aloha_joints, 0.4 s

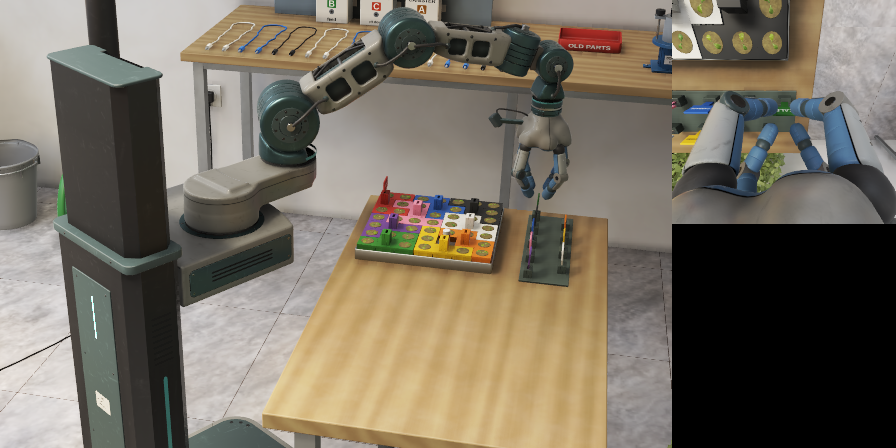R joints -1 36 49 59 0 72 -25, 638 -288 877, 0 0 -100, 98 -18 0, 30, tips 0 -24 158, 24 0 157, 0 24 158, -25 0 158. Torso joints 538. Base. Camera -1010 -1463 1740, 61 66 -43, 73 -68 1
[-0.022, 0.636, 0.860, 1.028, 0.003, 1.256, -0.432, 0.19, 0.000, -0.024, 0.158, 0.024, 0.000, 0.157, 0.000, 0.024, 0.158, -0.025, 0.000, 0.158, 0.538, 0.000, 0.000, 0.000]

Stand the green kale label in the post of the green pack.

[-0.029, 0.643, 0.870, 1.039, 0.002, 1.232, -0.432, 0.14, 0.000, -0.019, 0.158, 0.020, 0.000, 0.157, 0.000, 0.019, 0.158, -0.019, 0.000, 0.158, 0.538, 0.000, 0.000, 0.000]
